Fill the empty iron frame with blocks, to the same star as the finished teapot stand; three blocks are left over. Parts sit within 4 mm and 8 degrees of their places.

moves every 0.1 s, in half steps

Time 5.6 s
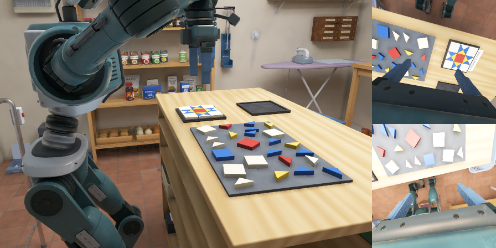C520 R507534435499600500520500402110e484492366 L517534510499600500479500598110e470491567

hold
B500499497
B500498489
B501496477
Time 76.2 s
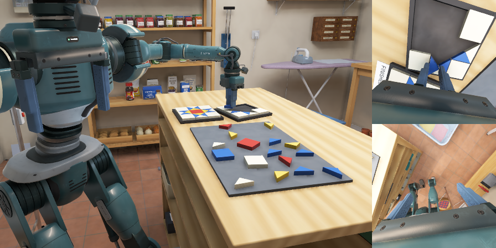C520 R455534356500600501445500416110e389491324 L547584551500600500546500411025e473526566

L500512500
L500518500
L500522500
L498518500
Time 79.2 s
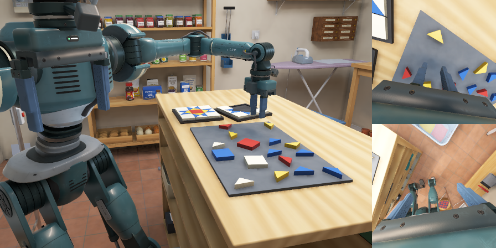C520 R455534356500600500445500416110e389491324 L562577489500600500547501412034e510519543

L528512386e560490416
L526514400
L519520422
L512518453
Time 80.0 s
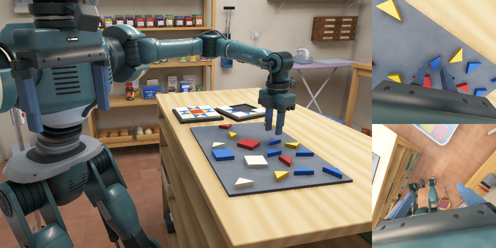C520 R455534356500600501445500416110e389492324 L568582465500600500547500412034e522518524

hold
L500500500500498500500
hold
hold
L500520500
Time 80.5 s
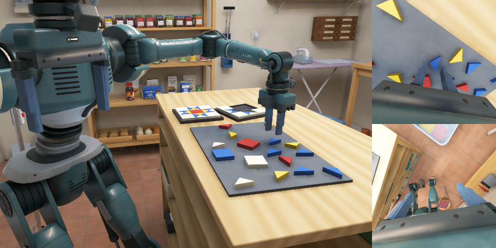C520 R455534356500600501445500416110e389492324 L568582465500600500548500412034e522518524

L498536500
L498536500
L500522500498500500500
L500512500
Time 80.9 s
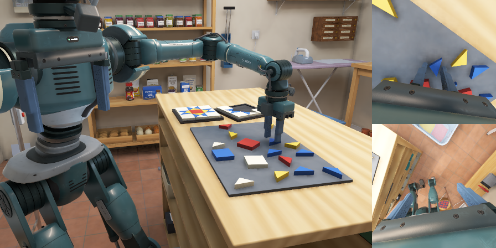C520 R455534356500600501445500416110e389492324 L567589465500600500548500412034e522520524

hold
hold
L500498500500500500484
hold
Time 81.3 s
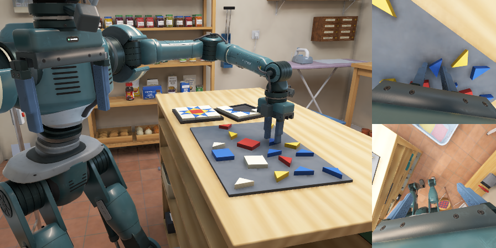C520 R455534356500600501445500416110e389492324 L567589465500600499548500412030e522520524

hold
hold
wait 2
L500490500500500500504
L500476504500498500500
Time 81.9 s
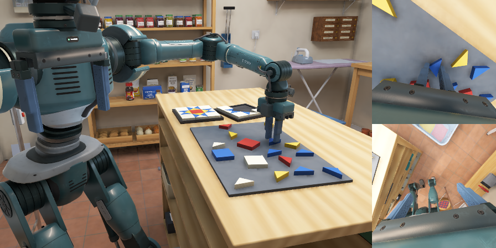C520 R455534356500600501445500416110e389492324 L567588465500600500548500412025e522520524

L501464522500488500500
L501462546500474500500
L503468581500454500500
L503476607500440500500
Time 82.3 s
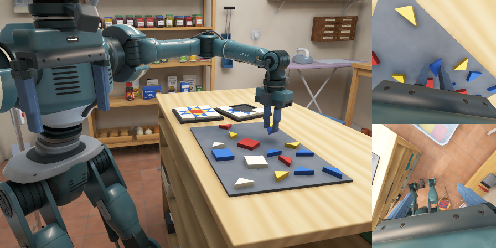C520 R455534356500600501445500416110e389492324 L567582471500600499559499419025e518519531

L502486621500432502500
L502490623502432502500
L503496625502430500500
L503500625502430500500
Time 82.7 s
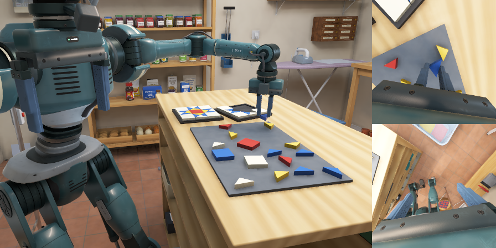C520 R455534356500600501445500416110e389492324 L568579500500600500593500462025e508520545

L504504623500430500500
L504506623500432500500
L502510623502432500500
L502512619502434500500
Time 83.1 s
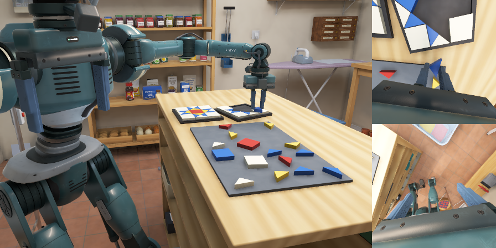C520 R455534356500600501445500416110e389492324 L569579523500600499600500505025e499521553

L502516603500442500500
L503516579500456500500
L502516549502474500500
L501512522502488498500
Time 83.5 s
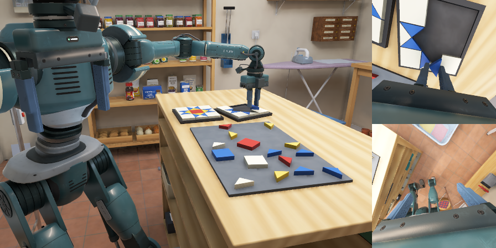C520 R455534357500600501445500416110e389492324 L569583543499600500590501544025e495522556

hold
hold
L500500500
hold
hold
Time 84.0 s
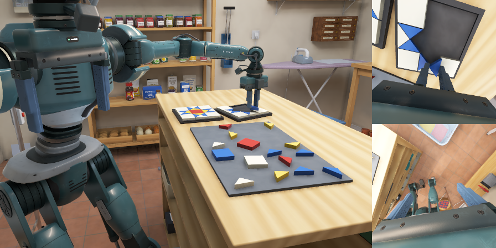C520 R455534356500600501445500416110e389492324 L569584544500600500589500545025e495522556

L498506498
L498512498
L498520498
L500522498
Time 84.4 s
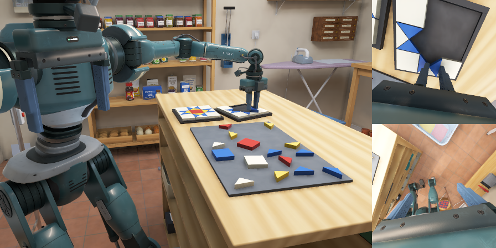C520 R455534356500600501445500416110e389492324 L569587544500600500589500545025e495522556

L502516498
L506508497498500500500
hold
hold
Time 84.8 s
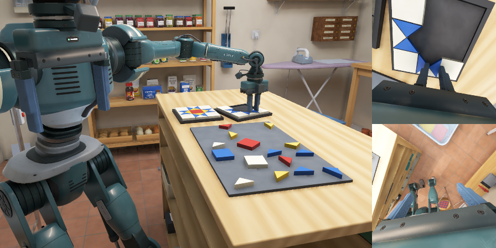C520 R455534356500600501445500416110e389492324 L570588543500600499589500545025e496522555

hold
L500500502500500500510
L500500502500500500506
hold
hold
